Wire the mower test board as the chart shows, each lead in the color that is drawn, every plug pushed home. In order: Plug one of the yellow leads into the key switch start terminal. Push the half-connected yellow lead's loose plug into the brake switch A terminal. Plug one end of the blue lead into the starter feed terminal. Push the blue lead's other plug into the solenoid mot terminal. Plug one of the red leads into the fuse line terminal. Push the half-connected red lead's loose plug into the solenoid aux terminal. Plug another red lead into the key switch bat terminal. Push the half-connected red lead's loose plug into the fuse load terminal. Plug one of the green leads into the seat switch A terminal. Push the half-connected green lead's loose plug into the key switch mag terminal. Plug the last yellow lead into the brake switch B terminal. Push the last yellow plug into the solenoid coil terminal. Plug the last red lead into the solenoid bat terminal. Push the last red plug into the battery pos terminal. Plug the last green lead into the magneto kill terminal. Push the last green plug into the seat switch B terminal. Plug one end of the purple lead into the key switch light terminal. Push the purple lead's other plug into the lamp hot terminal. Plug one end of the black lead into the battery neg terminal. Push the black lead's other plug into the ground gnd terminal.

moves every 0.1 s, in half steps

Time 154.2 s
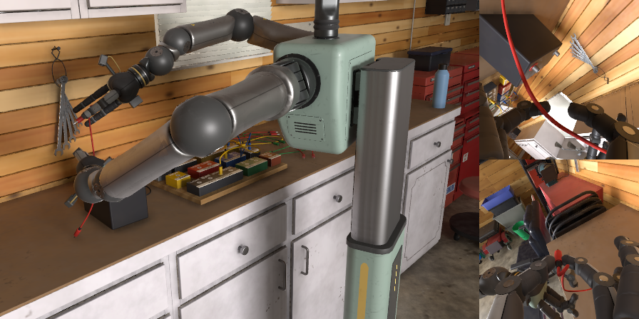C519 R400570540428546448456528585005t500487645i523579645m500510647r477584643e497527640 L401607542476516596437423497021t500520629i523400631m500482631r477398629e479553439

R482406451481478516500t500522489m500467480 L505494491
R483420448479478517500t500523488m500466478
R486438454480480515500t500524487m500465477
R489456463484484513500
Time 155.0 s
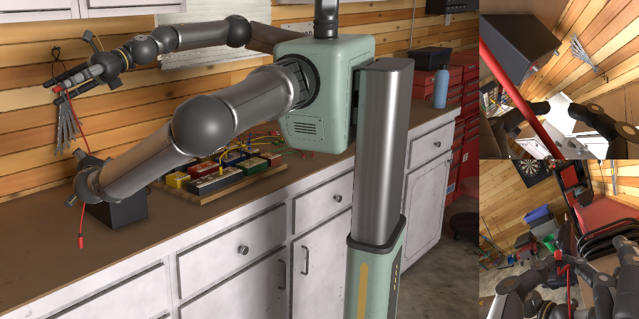C519 R394552526435525428436534569005t500487644i523578645m500510647r477584643e494531635 L401607541476516596437423497021t500520629i523398629m500482631r477398629e480552439

hold
hold
hold
hold
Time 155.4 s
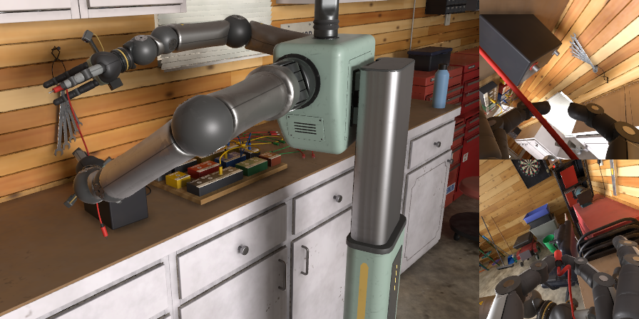C519 R394552526435525428436534569005t500487644i523578645m500510647r477584643e494531635 L401606541476516596437423497021t500520629i523398629m500482631r477398629e480552439

R504500500
R504512500
R505528502
R507548506501502497500
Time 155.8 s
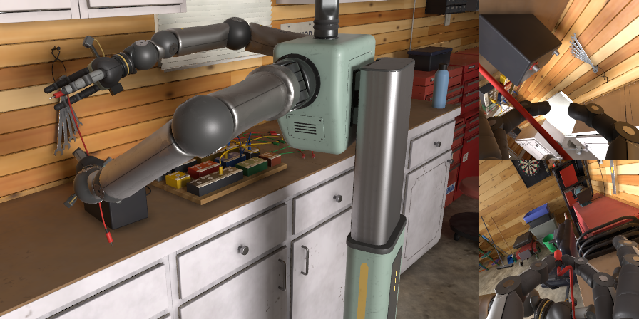C519 R395555526435525428436534569005t500487644i523578645m500510647r477584643e494533635 L401606541476516596437423497021t500520629i523398629m500482631r477398629e480552439

R510564509500506494500
R516572517499510487500
R521572524500512483500
R525570531501516476500
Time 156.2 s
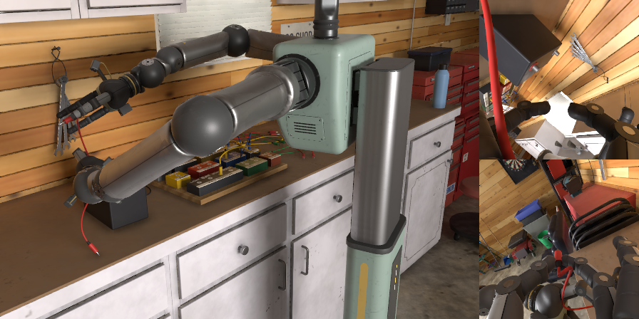C519 R397573531433532433447541574005t500487644i523578645m500510647r477584643e494539639 L401607541476516596437423497021t500520629i523398629m500482631r477398629e480552439

R529564534500518474500
R530558535501520471500
R530560535501520470500
R530560535501520471500
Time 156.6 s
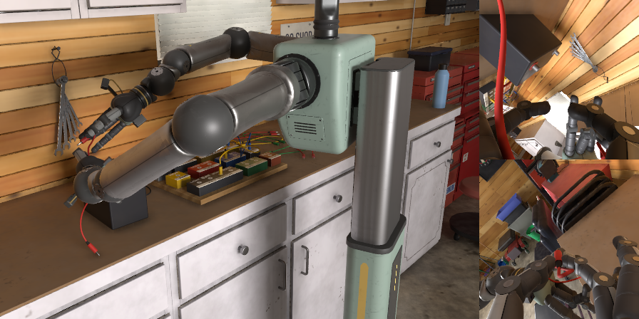C519 R403587539432547444468550580005t500487644i523578645m500510647r477584643e494541643 L401606541476516596437423497021t500520629i523398629m500482631r477398629e480552439

R530560535501520471500
R530558535501520470500
R530558537501520470500
R533548543501520471500 L503496501498500501500
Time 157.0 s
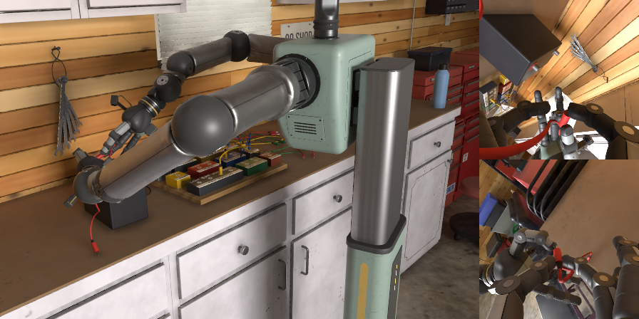C519 R409600547436561454492555583005t500487644i523578645m500510647r477584643e495544645 L401606541476516596437423497020t500519629i523397629m500482631r477398629e480552439

R536530552501520476500
R546514570500518478500
R554506584501516480500
R558512595502516484500 L505496502
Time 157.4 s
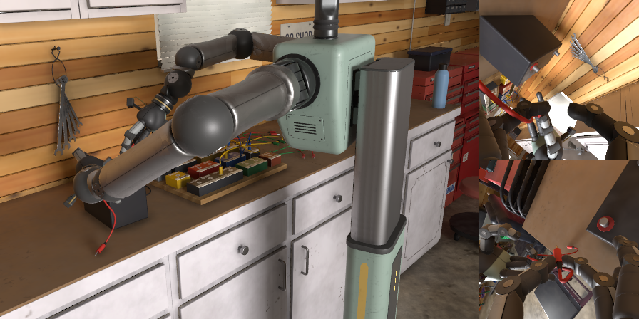C519 R418604560440570461510554583005t500487644i523578645m500510647r477584643e498543654 L401607541476517596437423497020t500519629i523397629m500482631r477398629e480552439

R560528601503516486500
R558554595502514488500
R552578585502512488500
R542586571503510490500
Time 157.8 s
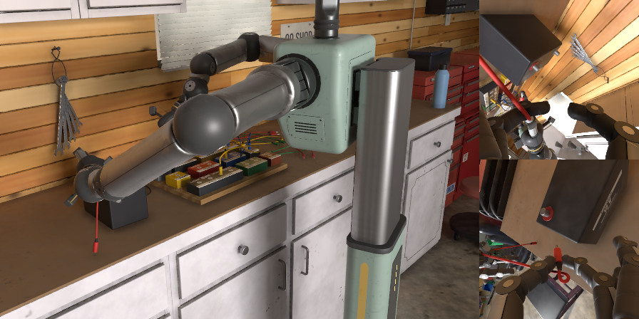C519 R431618583444577469526551582005t500487644i523578645m500510647r477584643e506547669 L402606541476517596437423497020t500519629i523397629m500481631r477398629e480552439

R533576554501508493500
R524558538502506495500 Lm500501499
R517536521
R509516511
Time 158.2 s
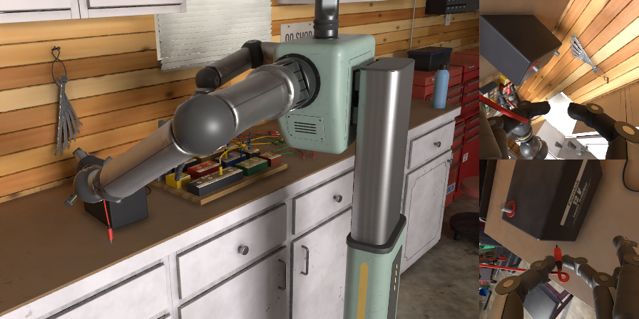C519 R434629590445579472530550581005t500487644i523578645m500510647r477584643e510554674 L401606541476517596437423497020t500519629i523397629m500482631r477398629e480552439

R506506504
hold
hold
hold
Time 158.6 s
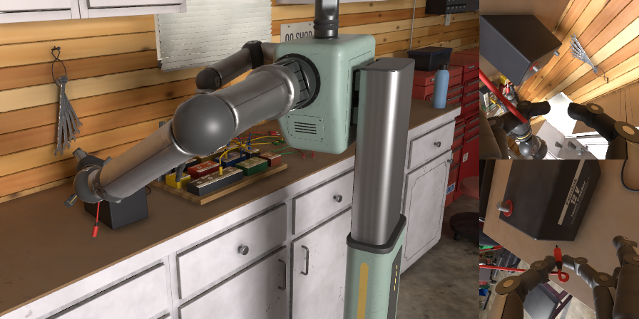C519 R435630590445579472530550582005t500487644i523578645m500510647r477584643e510555675 L401606541475517595437423497020t500519629i523397629m500482630r477398629e480552439

hold
hold
hold
Lm500501500
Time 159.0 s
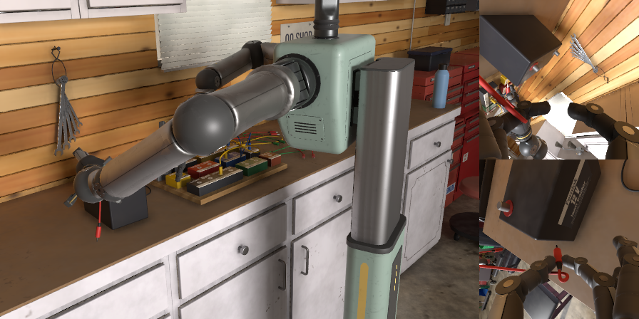C519 R435630590445579472530550582005t500487644i523578645m500510647r477584643e510555675 L401606541476517596437423497020t500519629i523397629m500482630r477398629e480552439

hold
hold
hold
hold
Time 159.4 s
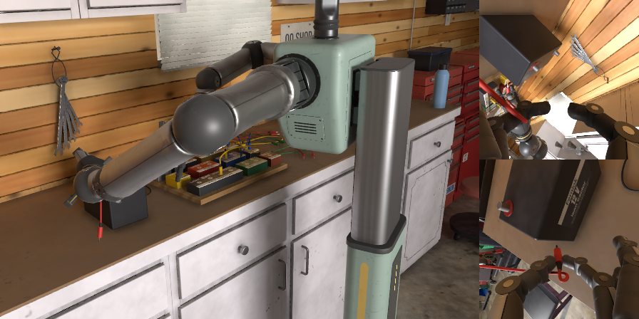C519 R435630590445579472530550582005t500487644i523578645m500510647r477584643e510555675 L401606541476517596437423497020t500519629i523397629m500482631r477398629e480552439

hold
hold
hold
hold
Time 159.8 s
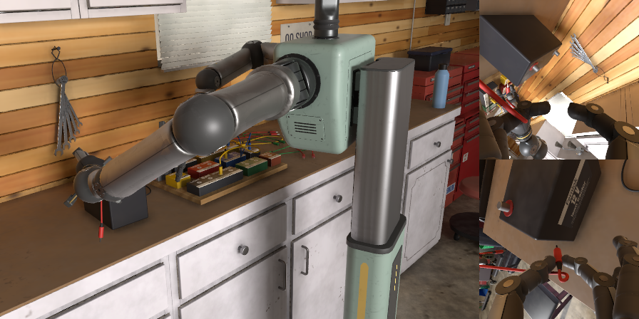C519 R435630590445579472530550582005t500487644i523578645m500510647r477584643e510555675 L401606541476517596437423497020t500519629i523397629m500482631r477398629e480552439

hold
R500498496 L501502497500494494500
R496498491 L500510496496488484500
R491498482 L498518490494478474500
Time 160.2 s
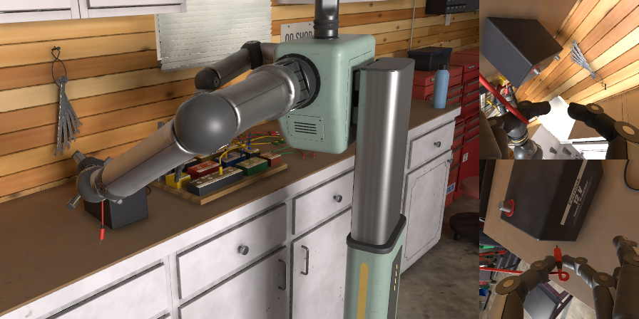C519 R434630589445579472530550582005t500487644i523578645m500510647r477584643e509555674 L401608540471521593431428494020t500519629i523397629m500482631r477398629e481552438

R486498476 L497526486493468462500
R481500469 L495532483494460453500
R477500464 L490538480495454446500
R476500462 L490542480497452445500m500499500
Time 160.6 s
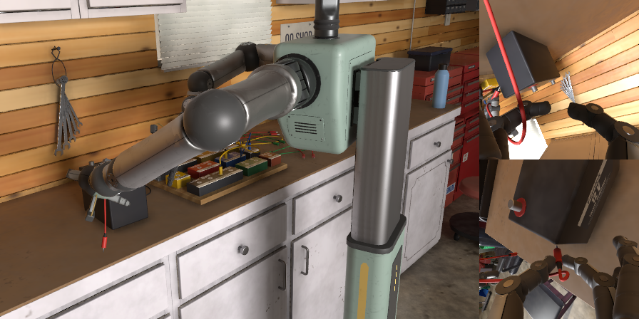C519 R429630582445579472530549582005t500487644i523578645m500510647r477584643e504555667 L398616536456536582416452476019t500519629i523397629m500482631r477398629e485550437

R476500462 L489544479499450444500
R476498462 L486544477503450443500
R476498462 L487544479504450442500
R480500467 L487546479503450445500
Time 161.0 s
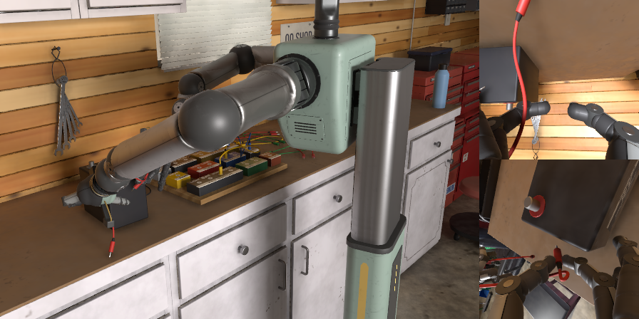C519 R423630573445579472530549582005t500487644i523578645m500510647r477584643e499556658 L394628530448558563421495439020t500520629i523397629m500482631r477398629e483550438

R482498473 L485544478503450445500
R488498481 L485544478501450444500
R495498487 L485542478498450442500
R497498493498500501500 L485542480494450442500
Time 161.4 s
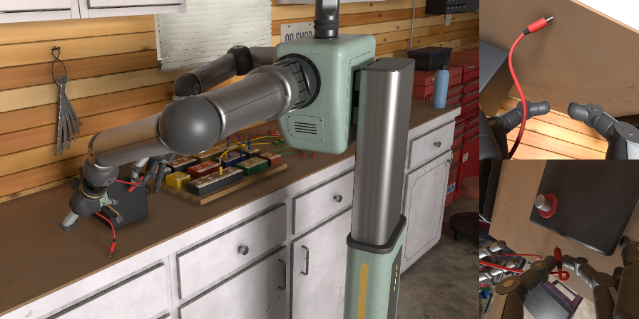C519 R420630569445579473530549582005t500487644i523584642m500510647r477584643e497556653 L391638525457579545453523415021t500520629i523397629m500481631r477398629e474553442

L485540480491450441500
Ri500495502 L484540481485450443500
L484538483483452447500e412520575
L485532485480456452500
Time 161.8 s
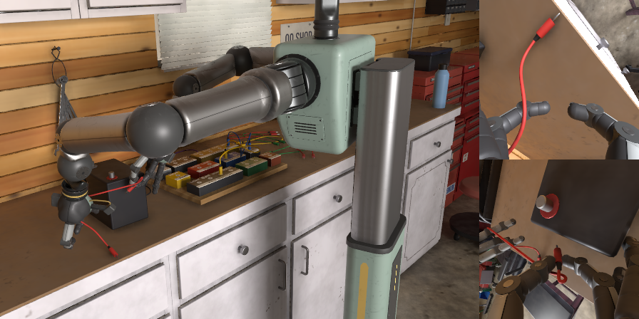C519 R420630569445579473531549581005t500487644i523585641m500510647r477584643e497557652 L388647521478594526491525404021t500520629i523397629m500481631r477397629e458558455

L486524486482464460500m500501500
L494518491485474469500
L500510494490482480500
R504498498 L501504497494490491500
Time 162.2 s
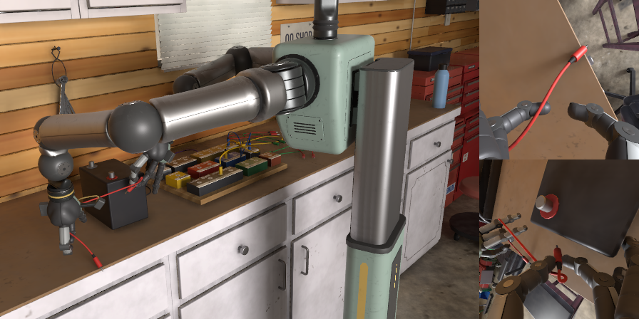C519 R420630569445579473531549581005t500487644i523585641m500510647r477584643e497556652 L386652519497599512517513402020t500520629i523397629m500482631r477397629e447560468

hold
L502498499
hold
hold
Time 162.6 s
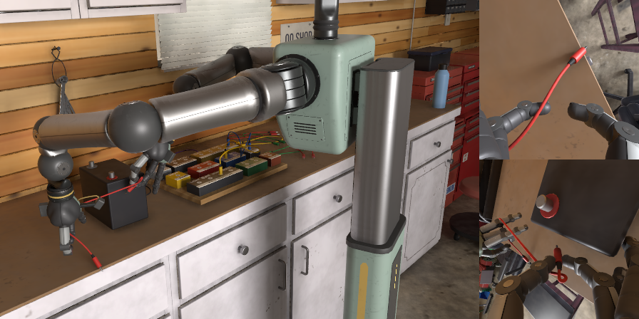C519 R420630569445579473531549581005t500487644i523585641m500510647r477584643e497557652 L386652519497599512518512402020t500520629i523397629m500482631r477397629e446560469

L499492498497502499500
L498486494493506499500
L495480493486510497500r500501501
L494472490480516498500e472476542
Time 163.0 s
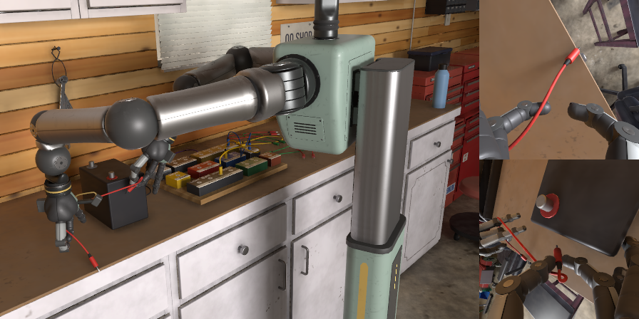C519 R420630569445579473531549581005t500487644i523585641m500510647r477584643e497557652 L385649517499600504511504401020t500520629i523397629m500482631r477397629e444560471

L490464487476520499500e471462544
L488458486473522498500e472458553
L489458485471522499500e474460552
L488456487475520502500e479454550
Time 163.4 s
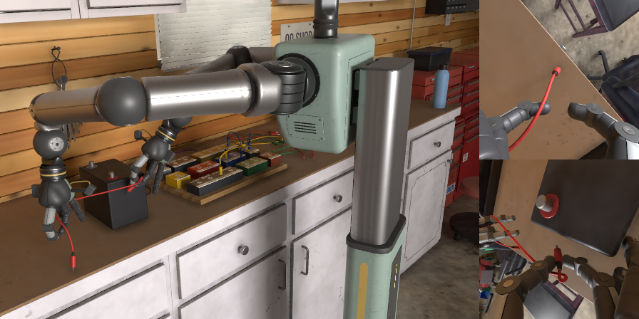C519 R420630569445579473531549581005t500487644i523585641m500510647r477584643e497556652 L381640513498599485494485401020t500520629i523397629m500482631r477398629e439551480

L488456487475518502500e485446547
L488454487477516503500e487450547
L489454489477516503500e491452542
L491454489479516502500e494456539
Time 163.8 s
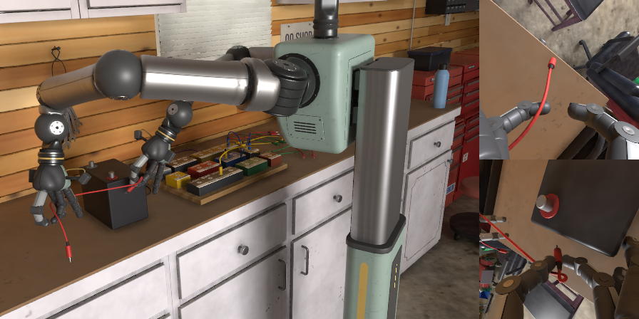C519 R420630569445579473531550581005t500487644i523585641m500510647r477584643e497556652 L378631510493595469482468407020t500520629i523397629m500482631r477398629e437539488

L492452486484512502500e498460531
L493450483488508503500e503458523
L494448481494504500500r500499500e505460517
L497448482e507464512
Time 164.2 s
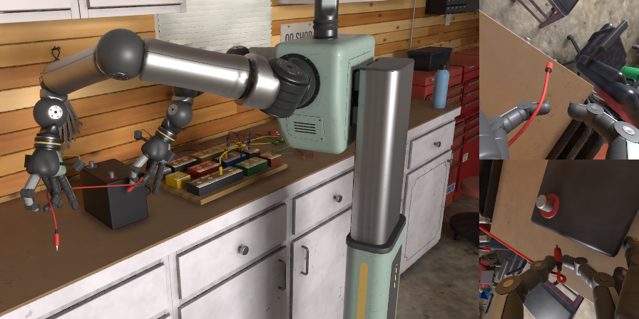C519 R420630569445579473531550581005t500487644i523586641m500510647r477584643e497556652 L376620506490592462476461411020t500520629i523397629m500482631r477396628e438530492

L498452484r500501501e507470508
L498458486500498500500e506474509
L500468489e504482509
L500480496e501490508
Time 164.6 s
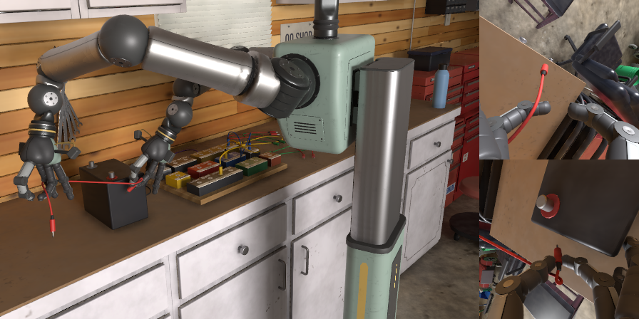C519 R420630569445579473531550581005t500487644i523586641m500510647r477584643e497556652 L376612504489592462476460411020t500520629i523397629m500482631r477397628e440523491

L501490497m500499500r500502501
hold
hold
Lr500498498
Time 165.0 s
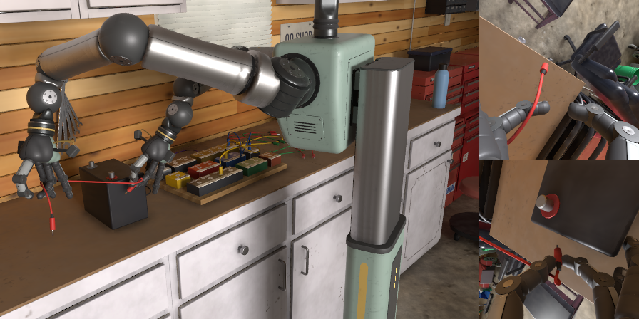C519 R420630569445579473531550581005t500487644i523586641m500510647r477584643e497556652 L375611503489592462476460411021t500520629i523397629m500481631r477401632e440522492

hold
Lm500501499r500496496
Lr500496495
L503500503r500496495
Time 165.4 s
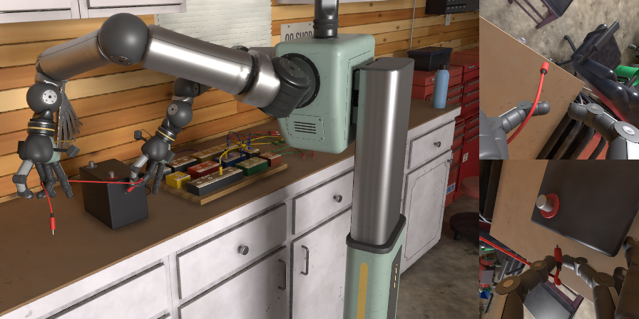C519 R420630569445579473531550581005t500487644i523586641m500510647r477584643e497556652 L375611503490592462476460411021t500520629i523397629m500481630r477399631e440522492

L499506509m500501500r500495494
L495512519r500495494
L491522532r500495493
L487530542r500495493
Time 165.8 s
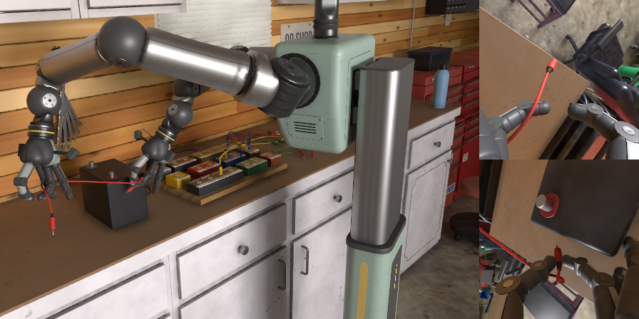C519 R420630569445579473531549581005t500487644i523585641m500510647r477584643e497556652 L373615508490592462477461411020t500520629i523397629m500482630r477398630e439524496

L482538551r500494492
L480544556r500494492
L482546557r500493491
L483544552r500493491
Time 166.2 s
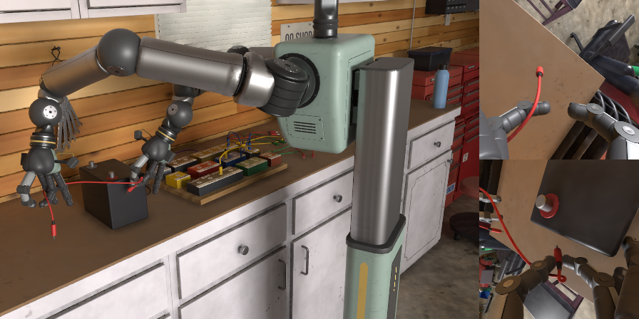C519 R420631569445579473531549581005t500487644i523585641m500510647r477584643e497556652 L368625520490592462477461411020t500520629i523397629m500482630r477395627e434531509

L486544545r500493491
L487544538r500494491
L491546530r500494492
L494546522r500495492
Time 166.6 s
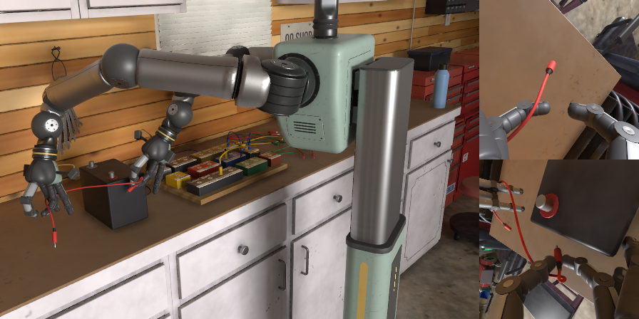C519 R420630569445579473531549581005t500487644i523585641m500510647r477585643e497556652 L365636528490592462477461411020t500520629i523397629m500482630r477392624e432540520

L497540519r500496493
L497532514r500496493
L499522509m500501501r500496494
L502512506r500497494
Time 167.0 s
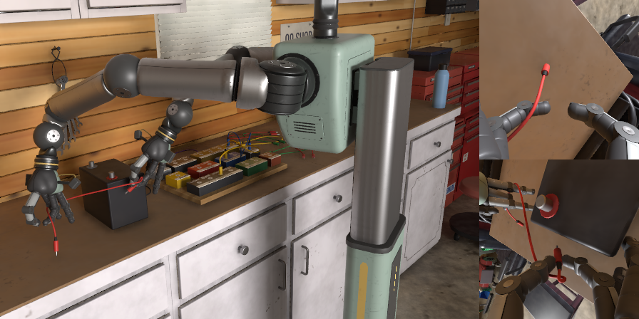C519 R420630569445579473531549581005t500487644i523585641m500510647r477585643e497556652 L364642531490592462477461411020t500520629i523397629m500482631r477391623e431546526

Lr500497494
Lr500497495
L504498498r500497495
Lm500501499r500498495
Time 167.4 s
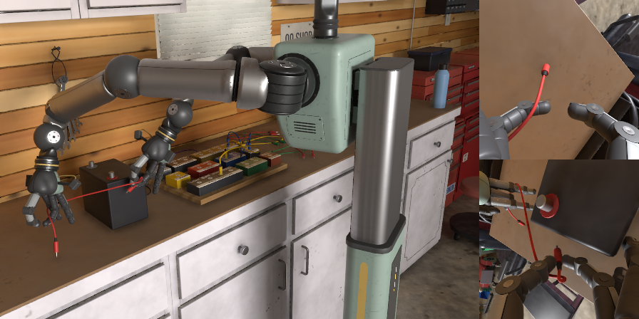C519 R420630569445579473531549581005t500487644i523585641m500510647r477585643e497556652 L364643531490592463477461411020t500520629i523397629m500482631r477391623e431547526

Lr500498495
Lt500504500m500496499r500505506
Lt500507500m500491499r500506506
Lt500510500m500486499r500508507
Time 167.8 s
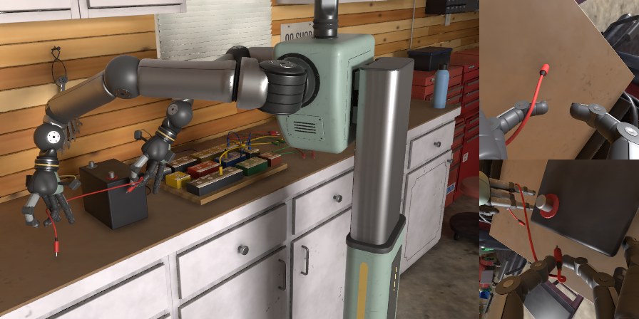C519 R420630569445579473531549581005t500487644i523585641m500510647r477585643e497556652 L364643531490592463476461411029t500524629i523397629m500477630r477396628e431547526

Lt500511500m500488500r500506505
Lt500512505m500489505r500504504
Lt500513510m500491510r500502502
Lt500513513m500491512r500501501
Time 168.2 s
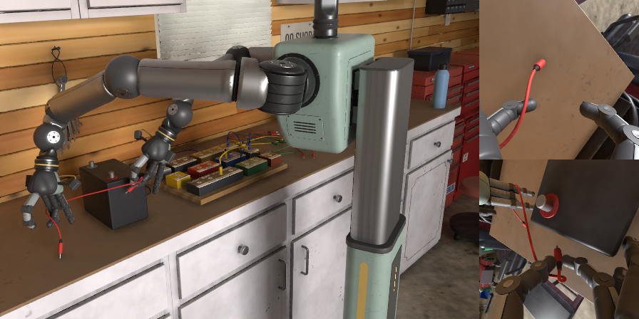C519 R420630569445579473531549581005t500487644i523585641m500510647r477585643e497556652 L364643531490592463477461411057t500537635i523397629m500463637r477400632e431547526

Lt500512512m500491511r500501500
Lt500512508m500489507
Lt500512504m500489504
Lt500511501m500489501r500496496
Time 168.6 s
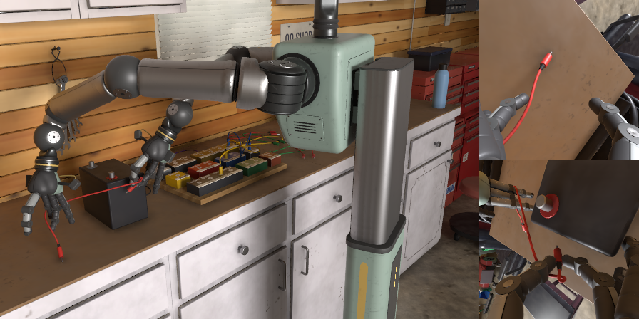C519 R420630569445579473531549581005t500487644i523585641m500510647r477585643e497556652 L364643531490592463476461411085t500552646i523397629m500450646r477404635e431547526

Lt500511500m500489501r500495495
Lt500511499m500488500r500494494
Lt500510500m500488500r500493493
Lt500513500m500489500r500493492
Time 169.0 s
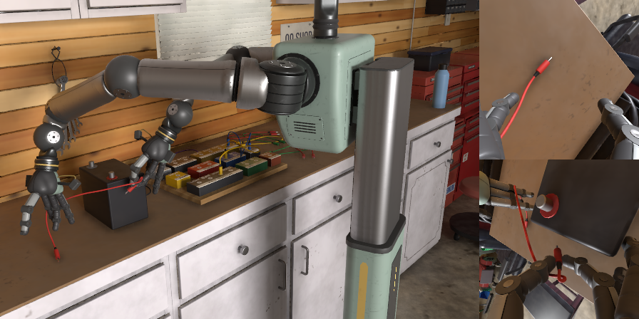C519 R420630569445579473531549581005t500487644i523585641m500510647r477585643e497556652 L364643531490592463477461411109t500563645i523397629m500437647r477403634e431547526

Lt500512500m500489500r500492491
Lt500507500r500491490
Lt500505500r500490488
L509496501t500497500m500505500r500491490
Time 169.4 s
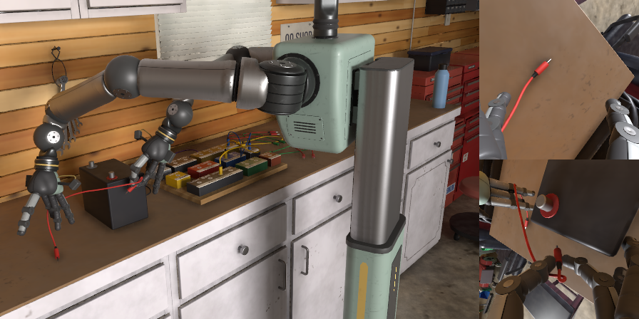C519 R420630569445579473531549581005t500487644i523585641m500510647r477585643e497556652 L364643531490592462477461411126t500575645i523397629m500426647r477396628e431547526

L513496501t500495500r500497497
L520494501r500499500
L530494499r500500501
L539492499t500500499r500501501
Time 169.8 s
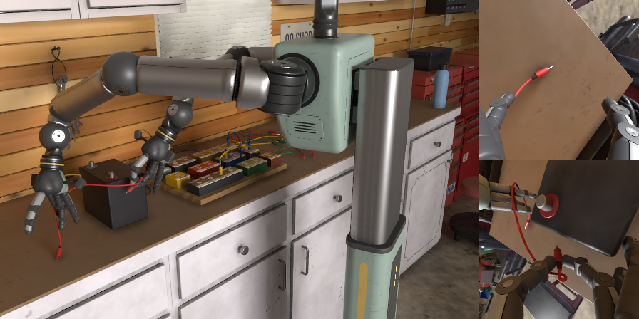C519 R420630569445579473531550581005t500487644i523585641m500510647r477585643e497556652 L368643531490592462477461411120t500569646i523397629m500432647r477395627e431544522

L544490502
L544486502r500502502
L542478502
L534468499
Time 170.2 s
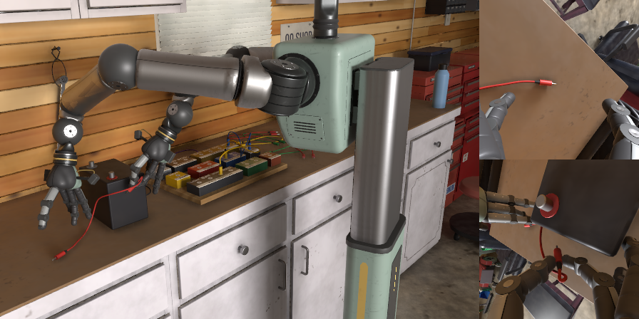C519 R420630569445579473531549581005t500487644i523585641m500510647r477585643e497556652 L377639532490592463477461411120t500570645i523397629m500432647r477397629e432539514

L525458498
L519448499
L516440498e509466494
L514438497e511458500
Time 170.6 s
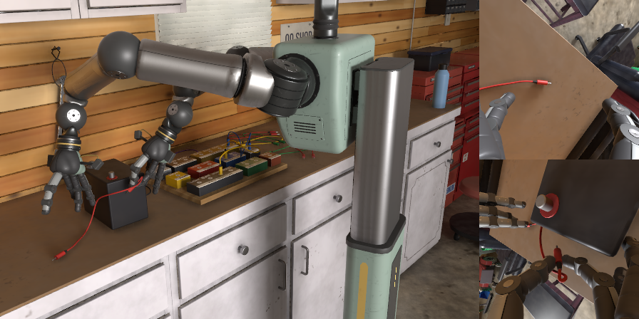C519 R420631569445579473531549581005t500487644i523585641m500510647r477585643e497556652 L380628531490592463477461411120t500570645i523397629m500432647r477397629e434532510

L514436497
L514440497
L512448497
L509460496
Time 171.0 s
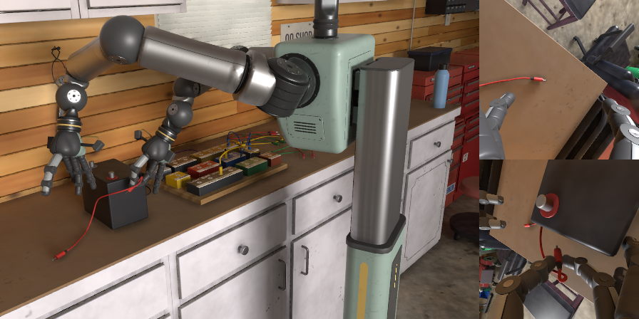C519 R420630569445579473531550581005t500487644i523585641m500510647r477585643e497556652 L382616530490592463477461411120t500570645i523397629m500432647r477397629e436524507

L506472498
L506482500
hold
hold
hold
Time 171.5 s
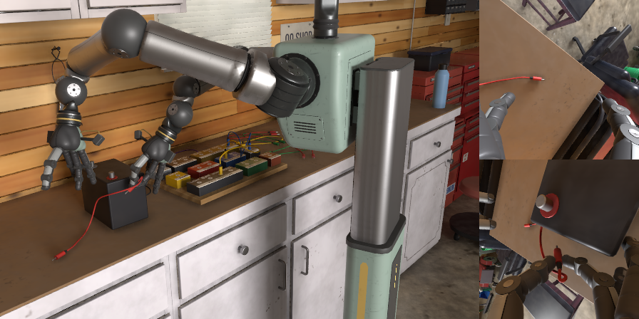C519 R420630569445579473531550581005t500487644i523585641m500510647r477585642e497556652 L383613530490592462477461411120t500570645i523397629m500432647r477397629e437521507

L502500499503498501500t500496500m500503500
L502502499505496502500t500493500m500506500
L502504499510494503500t500490500m500509500
L499508498514490503500t500490500m500510500
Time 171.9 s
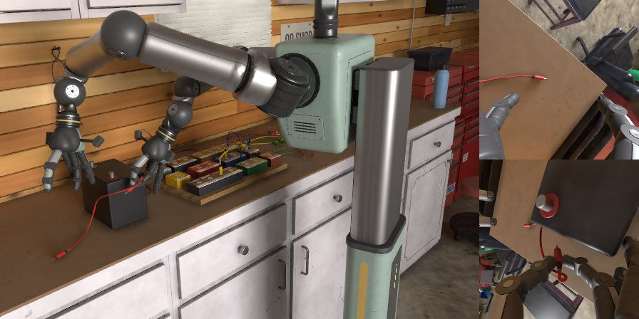C519 R420630569445579473531550581005t500487644i523585641m500510647r477585642e497556652 L382615530490594467481466408105t500562645i523397629m500439647r477397629e438522505

L499512498519486503500t500492500m500511500e504508468
L498514496521486504500t500494500m500511500
L498514496523484504500t500495500m500511500
L499514498525484503500t500494500m500511496
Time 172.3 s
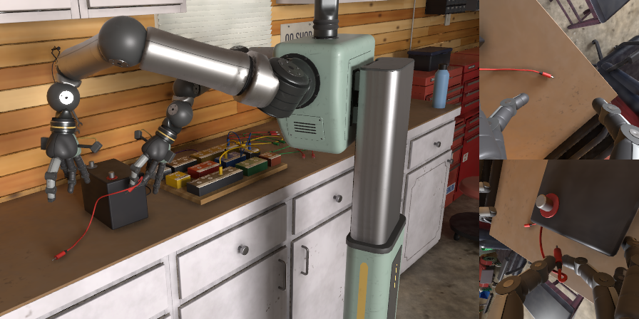C519 R420630569445579473531549581005t500487644i523585641m500510647r477585642e497556652 L381618530491598482493481402085t500555645i523397629m500452647r477397629e439524496

L499516498524484501500t500493500m500511492
L499514498522484502500t500492500m500511488
L498514496520484502500t500491497m500510487
L499516498522484500500t500491494m500510491
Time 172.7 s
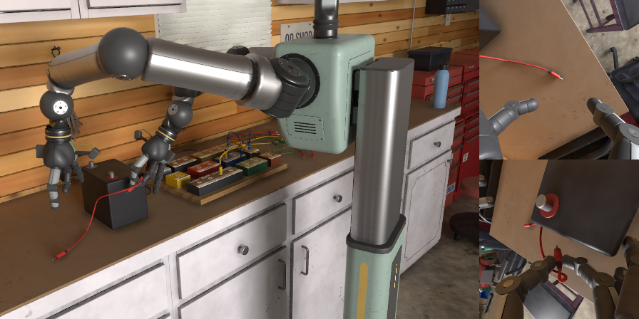C519 R420630569445579473531549581005t500487644i523585641m500510647r477585642e497556652 L380622529491600497505497400061t500546644i523397629m500468633r477397629e441529485

L499518498522482500500t500491491m500510495
L498518496521480498500t500491489m500510499e506536467
L498518496521480498500t500491488m500510500e504538472
L498518496518480497500t500491492m500505500
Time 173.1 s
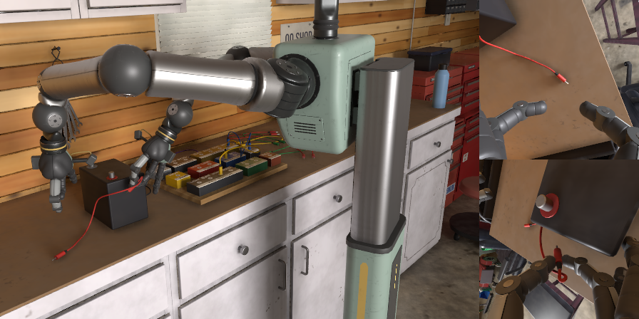C519 R420631569445579473531549581005t500487644i523585641m500510647r477585642e497557652 L380626529492599510518511402040t500535633i523397629m500477631r477397629e442536477

L497518499516480498500t500492496m500505500
L497520499516478498500t500493499
L497522497514476497500t500494500m500502500e503530486
L497522497511476495500t500493501e501528491
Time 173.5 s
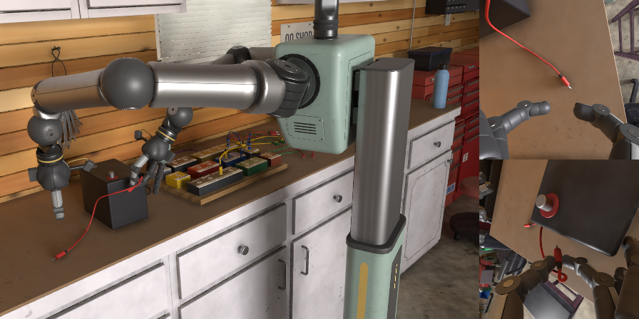C519 R420631569445579473531550581005t500487644i523585641m500510647r477585642e497557652 L378631529493598521536522410026t500526629i523397629m500482631r477397629e444541473

L498524496510476494500t500495500e498524496
L497522499509476494500t500495500
L497524499505474496500t500500499m500502499
L497524499502472495500t500498498i500503502m500506497r500502502
